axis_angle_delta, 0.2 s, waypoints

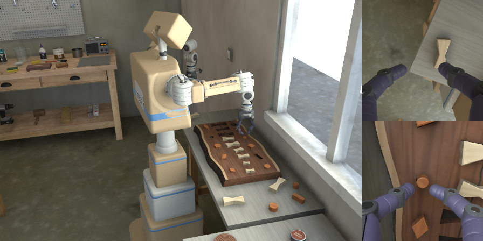R 436 -100 82, 0 0 -100, -99 11 0, 18, tips 0 -19 146, 0 16 146. L 300 400 166, 0 0 -100, 34 -94 0, 40, tips 0 29 146, 0 -28 147. Base. Camera -384 -1566 996, 26 85 -45, 95 -31 -4

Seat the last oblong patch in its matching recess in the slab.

right position: -0.1 0.1 0.2; rotation: -0.38 0.91 0.16 0.1; gripper: 2.3; thumb: 0.0 -0.1 0.0; index: 0.0 0.3 0.0
left position: -0.1 0.0 0.0; rotation: -0.62 -0.76 -0.22 0.1; gripper: 4.0; thumb: 0.0 0.0 0.0; index: 0.0 0.0 0.0
base: 0.0 0.0 0.0
